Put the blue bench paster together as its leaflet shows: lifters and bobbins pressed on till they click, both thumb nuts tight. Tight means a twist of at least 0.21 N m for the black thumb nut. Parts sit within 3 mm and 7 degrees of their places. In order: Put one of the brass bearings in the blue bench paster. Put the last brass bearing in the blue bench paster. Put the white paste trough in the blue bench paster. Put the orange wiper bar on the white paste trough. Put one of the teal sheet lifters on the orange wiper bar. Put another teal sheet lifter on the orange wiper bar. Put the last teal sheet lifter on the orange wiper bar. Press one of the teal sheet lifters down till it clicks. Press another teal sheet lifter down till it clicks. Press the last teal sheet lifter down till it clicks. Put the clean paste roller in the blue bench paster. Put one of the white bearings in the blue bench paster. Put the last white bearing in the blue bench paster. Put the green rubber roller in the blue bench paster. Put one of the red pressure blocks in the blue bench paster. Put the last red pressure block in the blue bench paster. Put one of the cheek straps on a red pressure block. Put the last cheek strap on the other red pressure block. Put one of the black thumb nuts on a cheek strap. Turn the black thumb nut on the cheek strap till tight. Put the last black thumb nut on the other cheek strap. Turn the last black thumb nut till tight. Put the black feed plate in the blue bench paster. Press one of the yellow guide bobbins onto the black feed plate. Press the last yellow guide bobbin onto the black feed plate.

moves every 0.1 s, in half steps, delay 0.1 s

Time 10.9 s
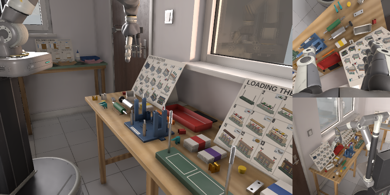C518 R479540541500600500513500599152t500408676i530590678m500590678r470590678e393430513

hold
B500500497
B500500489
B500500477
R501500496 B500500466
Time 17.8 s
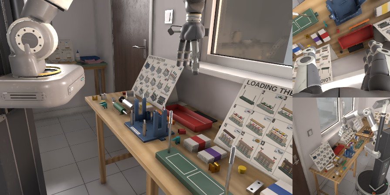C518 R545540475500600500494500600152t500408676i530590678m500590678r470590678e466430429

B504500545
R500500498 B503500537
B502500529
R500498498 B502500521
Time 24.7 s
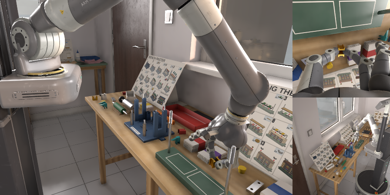C518 R559603398490596526465472589011t500481675i530605671m500515676r470605671e497466384

R500492500
Ri500494503r500494503
R500498500i500494503r500494503
hold
hold
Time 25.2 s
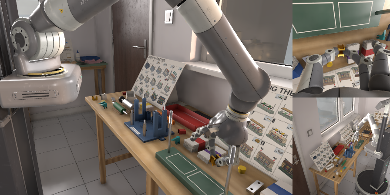C518 R559602398490596527465471589011t500481675i530597676m500515676r470597676e496466384

hold
R500482500
R498462502
R492438508
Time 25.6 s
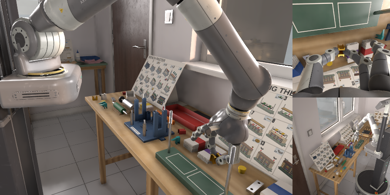C518 R559598398490596527465472589011t500481675i530595676m500515676r470595676e495463384

R483424519
R470430542498496500500
R453446565496494499500
R442462575496494499500
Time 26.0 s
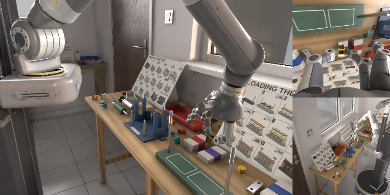C518 R554584405490596525463473589011t500481675i530595676m500515676r470595676e489453388

R439470579496494499500
R439474579496494501500
R439476581496494501500
R439476581496494499500e464460549
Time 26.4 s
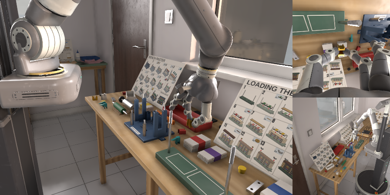C518 R540578422490597521459476588010t500481675i530595676m500515676r470595676e480440397

R437476580498494500500e462462549
R437476580498494500500
R439478579496494499500
R442480575496494499500
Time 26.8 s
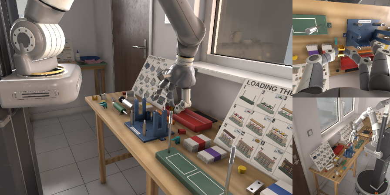C518 R526573440491598518455480587010t500481675i530595676m500515676r470595676e472431408

R448486568498494500500
R462504549498496500500
R479522528
R493526513
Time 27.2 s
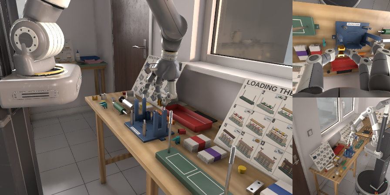C518 R516572453491598515452482586010t500481675i530595676m500515676r470595676e465427416

R497520503
R498512500
hold
hold
